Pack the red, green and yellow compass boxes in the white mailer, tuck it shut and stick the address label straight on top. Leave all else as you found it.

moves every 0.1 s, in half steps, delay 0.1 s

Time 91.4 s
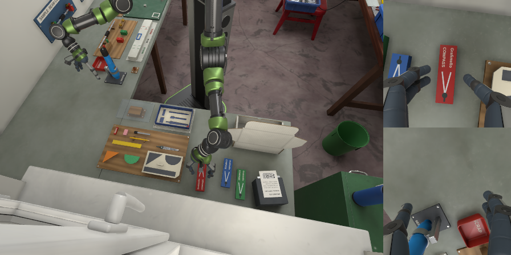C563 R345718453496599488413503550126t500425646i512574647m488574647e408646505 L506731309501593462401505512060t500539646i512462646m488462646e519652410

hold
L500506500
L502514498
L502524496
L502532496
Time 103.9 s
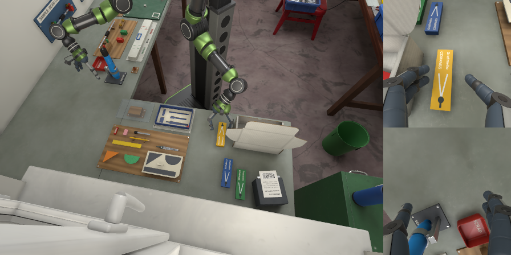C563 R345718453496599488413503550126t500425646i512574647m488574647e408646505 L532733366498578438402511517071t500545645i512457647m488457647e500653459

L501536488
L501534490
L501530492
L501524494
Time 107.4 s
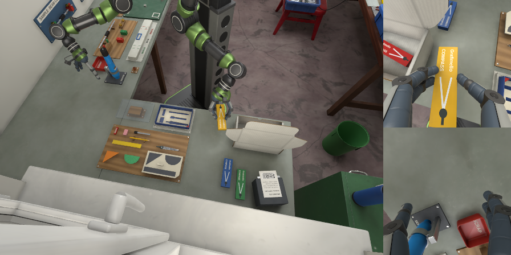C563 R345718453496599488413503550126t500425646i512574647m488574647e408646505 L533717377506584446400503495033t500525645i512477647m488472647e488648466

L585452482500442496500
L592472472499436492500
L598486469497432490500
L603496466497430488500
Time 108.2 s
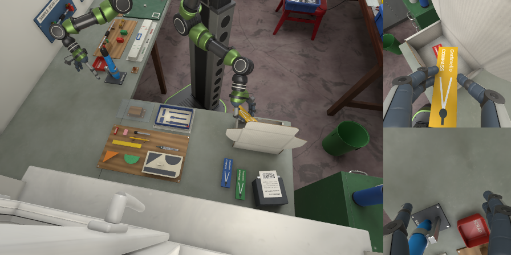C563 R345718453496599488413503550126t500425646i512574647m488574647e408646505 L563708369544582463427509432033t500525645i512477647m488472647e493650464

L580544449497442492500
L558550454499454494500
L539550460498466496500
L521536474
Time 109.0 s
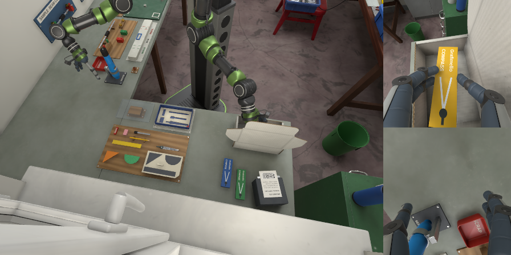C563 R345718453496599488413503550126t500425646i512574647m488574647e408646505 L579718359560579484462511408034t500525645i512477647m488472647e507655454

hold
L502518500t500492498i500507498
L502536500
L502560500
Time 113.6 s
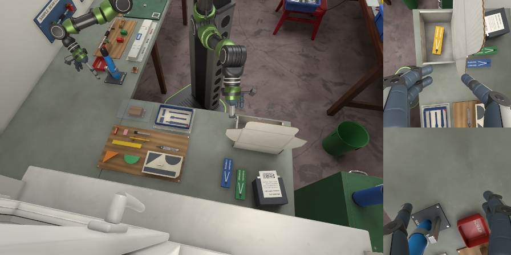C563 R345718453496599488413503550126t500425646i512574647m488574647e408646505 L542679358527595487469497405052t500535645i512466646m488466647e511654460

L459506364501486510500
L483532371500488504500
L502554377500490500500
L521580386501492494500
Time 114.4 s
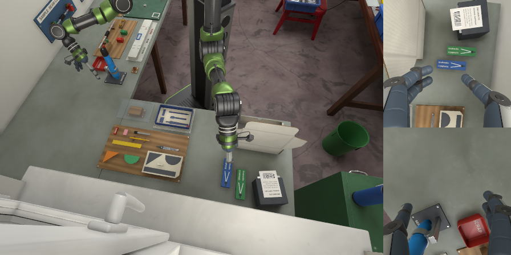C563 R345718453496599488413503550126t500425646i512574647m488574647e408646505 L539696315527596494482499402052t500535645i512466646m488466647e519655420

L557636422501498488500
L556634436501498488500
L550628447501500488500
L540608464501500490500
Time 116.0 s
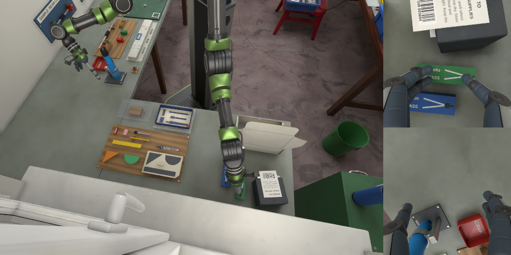C563 R345718452496599488413503550126t500425646i512574647m488574647e408646505 L552731298537593496483503401054t500536646i512465647m488465647e523647397

Lt500555485i500450489m500450489
Lt500547480i500455482m500457483
Lt500528484m500472484
Li500485490m500484489
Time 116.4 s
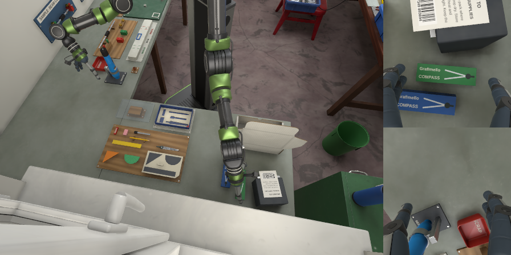C563 R345718453496599488413503550126t500425646i512574647m488574647e408646505 L552731298537593496483502401126t500591635i512413639m488413639e523647397

Lt500504497
hold
L502502502t500490507i500510506m500510506
L504510502t500487509i500513508m500513508
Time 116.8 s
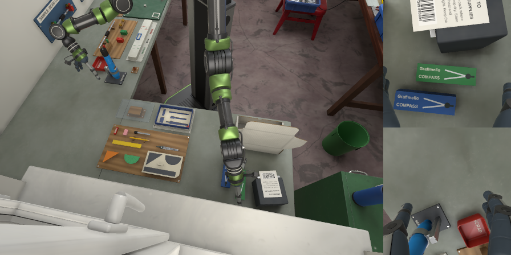C563 R345718453496599488413503550126t500425646i512574647m488574647e408646505 L552731298537593496483502401126t500603627i512399629m488398629e523647397

L506520503t500488508i500513508m500513508
L508528501t500490507i500511508m500511508
L508534501t500487508i500512508m500512508
L508534501t500488508i500512508m500512508
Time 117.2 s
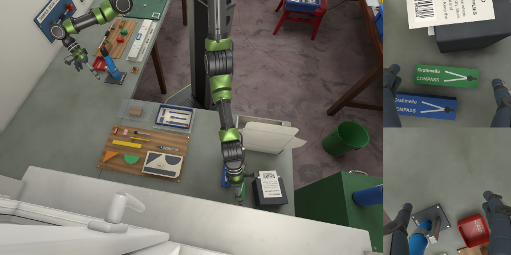C563 R345718453496599488413503550126t500425646i512574647m488574647e408646505 L553735298537593496483502401126t500587638i512414640m488414639e523646395

L506530501t500489506i500514506m500513506
L506524503t500490503i500513503m500513503
L504516502t500497501i500501500m500501500
Lt500496502i500500501m500505503
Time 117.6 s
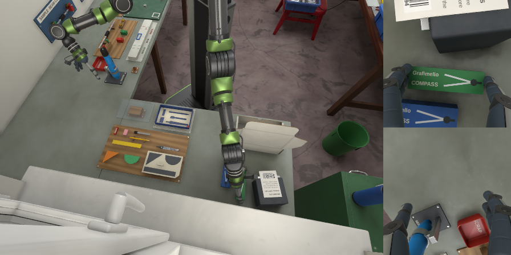C563 R345718453496599488413503550126t500425646i512574647m488574647e408646505 L554739298537593496483502401126t500576644i512428646m488423644e524643391

Lt500491504i500505503m500510505
L502506504t500487505i500511504m500513505
hold
Lt500485506i500515505m500516506
R502498498 L502502504
R510492485494494501500 L497484506
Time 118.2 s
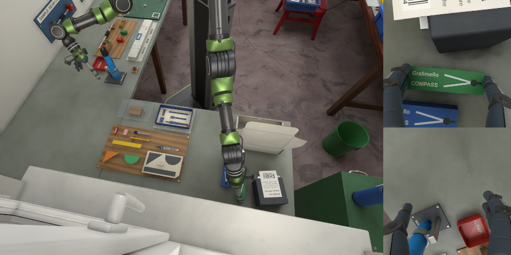C563 R345718453496599488413503550126t500425646i512574647m488574647e408646505 L554740298538593496483502401126t500576645i512426646m488424645e525642390

R518486466488488501500 L491462507500502500500
R531478443482480502500 L480436514502510502500i500512504
R540472428475476503500 L467418522502520504500t500486504i500503500m500517505
R547470421471472503500 L449414540503534506500
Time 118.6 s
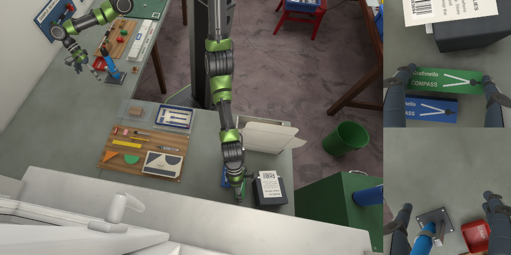C563 R348716446497598482410505543126t500425646i512574647m488574647e409646505 L552734298537593496481503402126t500574646i512435649m488423646e524645395

R547468423471472503500 L429420556505542509500i500501500m500519506
R544474437476476501500 L407436574509550509500
R538480454480482500500 L390450584513554510500
R525488475 L377466593513554506500
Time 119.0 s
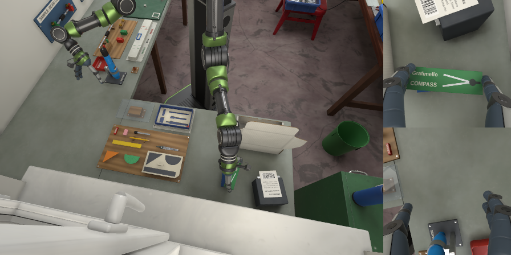C563 R356711433499594466404509528126t500425646i512574647m488574647e412647502 L538721309531595490455505411126t500573646i512434649m488422645e520653415

L370474596514552504500
R506498497 L368482598512548499500m500521506
L368488600512544497500
L368492602511542495500
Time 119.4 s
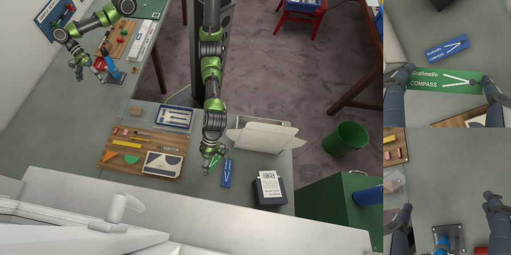C563 R358710431500593464404510526126t500425646i512574647m488574647e413647502 L520718322528595489435510425126t500573646i512434649m488423645e517656426

L369494604509540493500
L373496606507540493500
L375496608505538493500
L379496611503538494500
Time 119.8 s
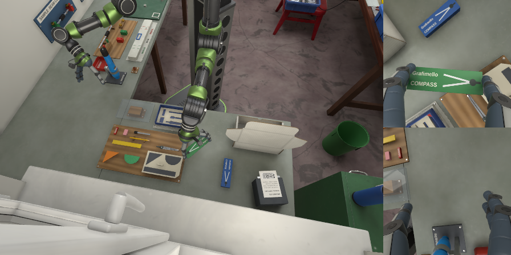C563 R358711431500593464404511526126t500425646i512574647m488574647e413647502 L499717338529595487420516442126t500574646i512434649m488423645e517656438

L380496615500538496500
L388496620496538498500
L395494625494538501500i500501500m500522507
L411492627489536505500
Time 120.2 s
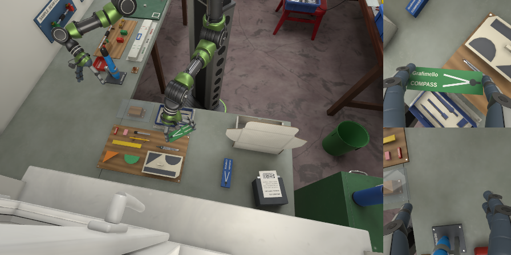C563 R358711431500593464404511526126t500425646i512574647m488574647e413647502 L480716356528594480410519460126t500574646i512434649m488423645e522656448

L431492623489534511500
R502498502 L454492605488530515500
L474494584490524515500
L488496553493514511500
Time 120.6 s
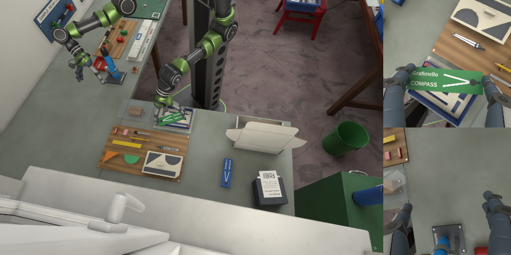C563 R358711432501593464404511526126t500425646i512574647m488574647e413647502 L469715374519593470404512476126t500574646i512434649m488423645e534653456

hold
hold
hold
Li500499500m500523507
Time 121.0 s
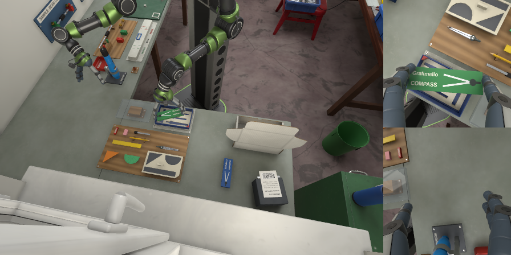C563 R358710432501593464404511526126t500425646i512574647m488574647e412647502 L467715379514593467402508480126t500574646i512434648m488423645e539651460

hold
hold
hold
R504498502
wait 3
R502496502 L502496500
R502486502e500488500 L502488500e498490500
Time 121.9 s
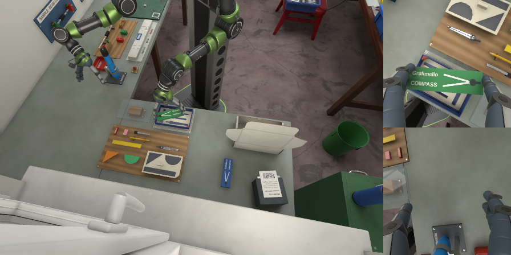C563 R358710432501593464404511526126t500425646i512574647m488574647e413647502 L467715379514593467402508480126t500574646i512433649m488423645e539651460

R502470502e500472500 L502472500e498472500
R502452500e498454500 L502454502e498456500
R502444500e498446500 L502444502e500446500
R502448500e498444498 L502446502e498446500
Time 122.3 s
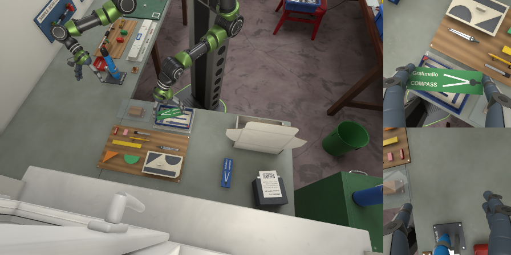C563 R358707432500593464404511526126t500425646i512574647m488574647e413644503 L467711379514593467402508480126t500574646i512433649m488423645e539648460

R502462500e498458498 L502462502t500488504m500524507e498460500
hold
hold
hold
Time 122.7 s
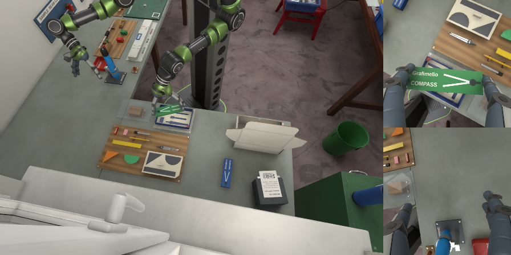C563 R358700432500593464404510526126t500425646i512574647m488574647e413637502 L468704379514593467402508480126t500574646i512433649m488423645e540641460

hold
R502496502 B498502502
B492510507
L504498500 B484520514
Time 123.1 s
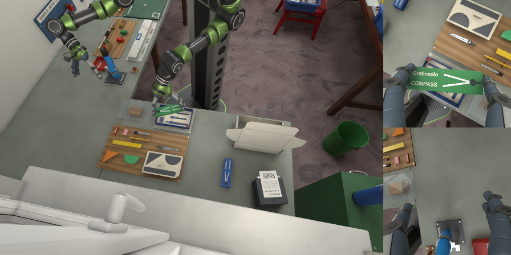C563 R358700431501593464404511525126t500425646i512574647m488574647e413637502 L468704379515593467402508480126t500574646i512433649m488423646e540641460

R508496499500498502500 Li500498499 B475531522
B468539529
R512494497 B462546534
B459550536
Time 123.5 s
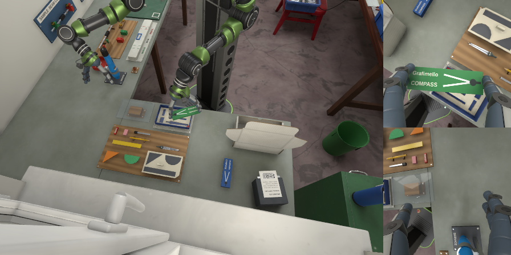C563 R380700419503593463402511518126t500425646i512574647m488574647e427637495 L493704374517593468404508473126t500574646i512433648m488423646e556641460

B458551537
B459550537
B461546535
B466540530
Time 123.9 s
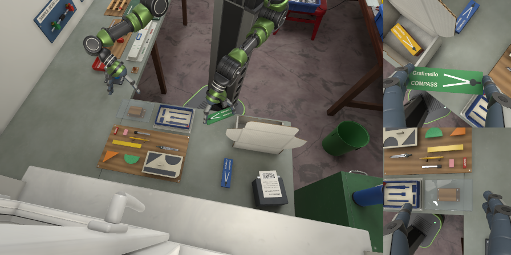C563 R416700402507593464401510508126t500425646i512574647m488574647e454637483 L533704369520593470407508463126t500574646i512432648m488423646e586641461

B473533524
B481524518
B489513510
B495507505
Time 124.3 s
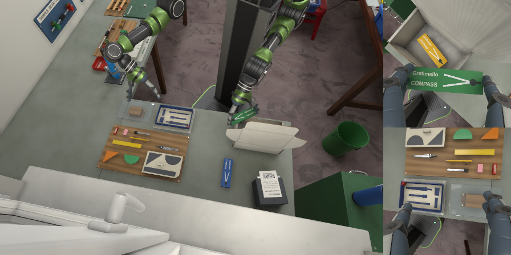C563 R438699394509593465400510501126t500425646i512574647m488574647e472637476 L557704369521593471410508457126t500574646i512432648m488423646e606641464

B496511507
B492523514
B487536522
B482548528
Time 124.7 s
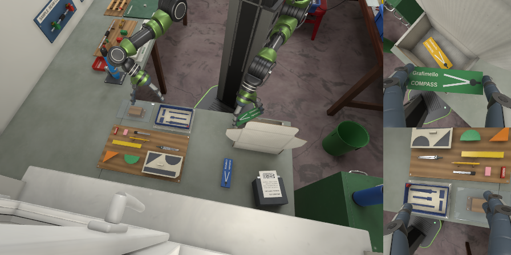C563 R444701389511593465401511498126t500425646i512574647m488574647e478637473 L564704368524593472411509455126t500574646i512432648m488423646e612641464

B478556533
B475561536
B475562538
B475560537
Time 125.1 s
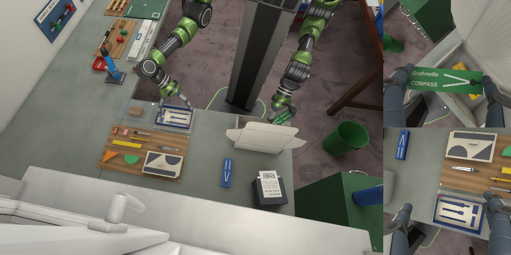C563 R482700372513593466401510489126t500425646i512574647m488574647e503637460 L603704362525593474416508446126t500574646i512432648m488423646e636641464

B477556535
B480549531
B485540525
B489529518
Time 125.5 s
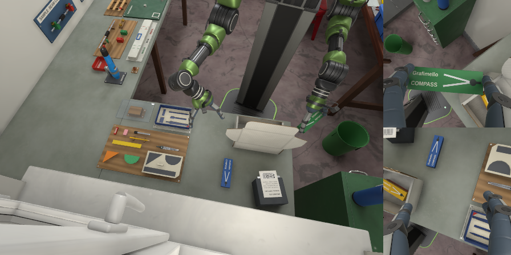C563 R519700359517593468403510479126t500425646i512574647m488574647e535637447 L640704362528593477422508438126t500574646i512432648m488423646e667641466

B494517511
hold
hold
hold
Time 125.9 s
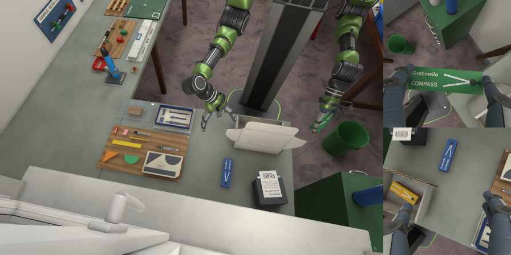C563 R526700357517593468403510477126t500425646i512574647m488574647e540637445 L647704362528593477423508437126t500574646i512432648m488423646e673641467

hold
hold
hold
hold
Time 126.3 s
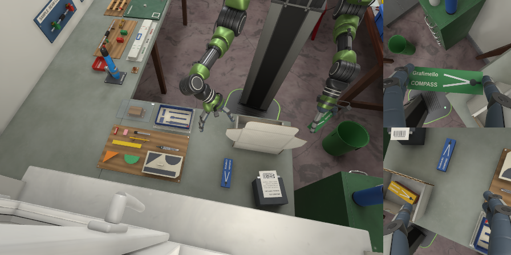C563 R525700357518593468403510477126t500425646i512574647m488574647e540637445 L646704362528593477423508437126t500574646i512432648m488424646e672641467

hold
hold
hold
L476502497500510498500
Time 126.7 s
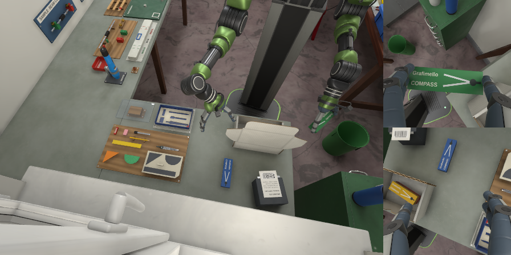C563 R525700357518593468403510477126t500425646i512574647m488574647e540637445 L647704362528593477423508437126t500574646i512432648m488423646e672641467

L453506493500520498500
L427508488500536502500
L413510486499548506500
L405512487499558512500
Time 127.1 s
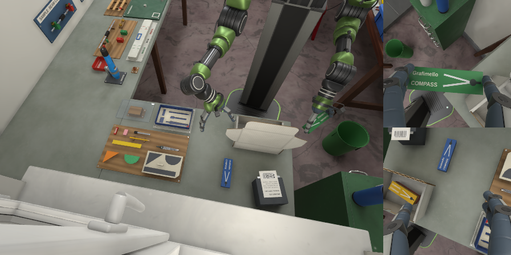C563 R525700357518593468403510477126t500425646i512574647m488574647e540637445 L639705360526593474416508446126t500574646i512432648m488424646e673642464

L403512489496564518500
L394510492496566520500
L386510495496566518500
L369508501494562513500
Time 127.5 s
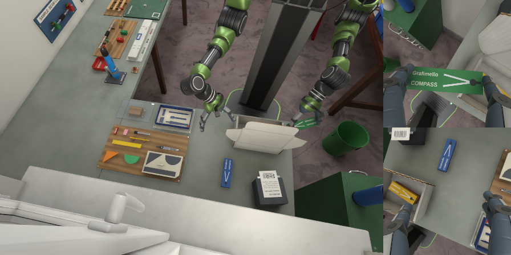C563 R525700357518593468403510477126t500425646i512574647m488574647e540637445 L622707358508594467402501478126t500574646i512432648m488424646e672643459

L354508507493556507500
L345510514494546501500
L345516518493536495500
L364526513495524493500
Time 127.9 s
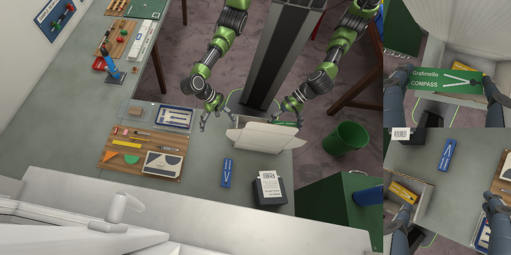C563 R525700357517593468403510477126t500425646i512574647m488574647e540637445 L599709359495593463400498508126t500574646i512432648m488424646e670645449

L389538505497516494500
L422544495498510496500
L449546488500506496500
L473532489
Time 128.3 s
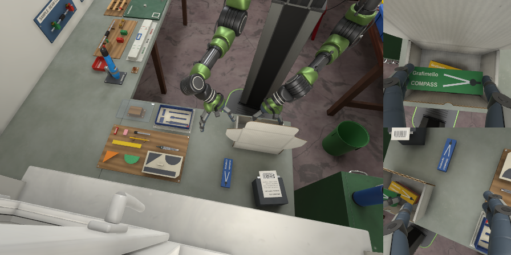C563 R525700357518593468403510477126t500425646i512574647m488574647e540637445 L581715359495592462401502517126t500574646i512432648m488424646e663646438

L489518495
hold
hold
hold
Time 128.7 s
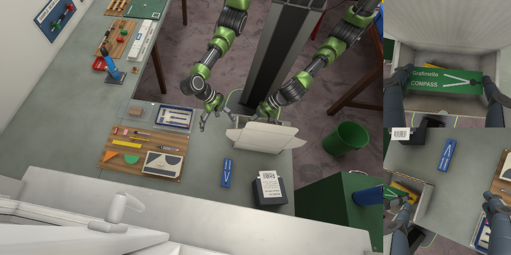C563 R525700357518593468403510477126t500425646i512574647m488574647e540637445 L579719358496592462402503518126t500574646i512432648m488423646e659646435

L502520502
L502542502
L500562502
L500566502
